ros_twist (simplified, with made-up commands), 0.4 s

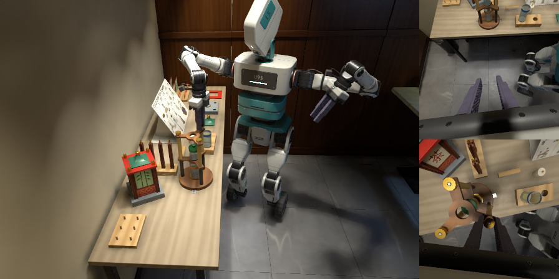R 541 -159 296, 0 0 -100, -100 -2 0, 26. L 361 350 368, 25 -43 -87, -86 -50 0, 36. Base. Camera 1631 458 1060, -73 -38 -56, -45 89 -3

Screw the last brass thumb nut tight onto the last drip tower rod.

right_twist: {linear: {x: 0.001, y: 0.001, z: 0.000}, angular: {x: 0.00, y: 0.00, z: 0.00}}
right_gripper: {position: 0.036}
left_twist: {linear: {x: 0.000, y: 0.000, z: 0.000}, angular: {x: 0.00, y: 0.00, z: 0.00}}
left_gripper: {position: 0.036}
cmd_vel: {linear: {x: 0.000, y: 0.000}, angular: {z: 0.000}}
